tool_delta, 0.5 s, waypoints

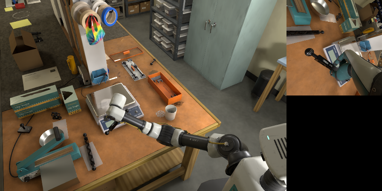R -157 953 778, 32 95 2, -79 26 55, 0, tips 15 36 124, 16 57 125, 7 44 65, -10 42 58, -22 41 52. Base. Camera 1120, 0 69 72, 100 0 0

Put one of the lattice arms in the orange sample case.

R487499480497497490500t501509498i501491497m500500498r500501498l500500499 B500500500
